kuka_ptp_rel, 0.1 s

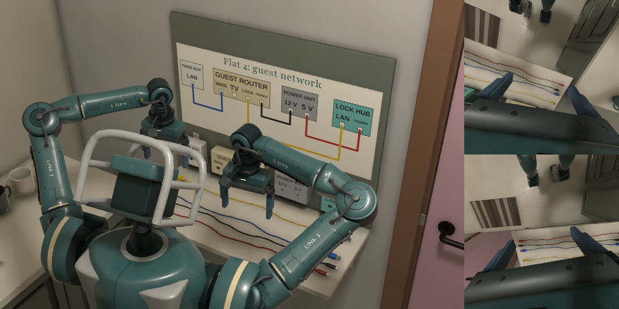R joints 126 36 -90 112 -55 98 -101, 335 -109 317, 0 0 -100, 0 100 0, 110. L joints 145 34 -121 95 -47 92 -130, 418 168 345, 0 0 -100, 0 100 0, 110. Torso joints 447. Base. Camera -748 -565 1284, 75 34 -56, 40 -92 -2

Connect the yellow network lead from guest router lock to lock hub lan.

; hold
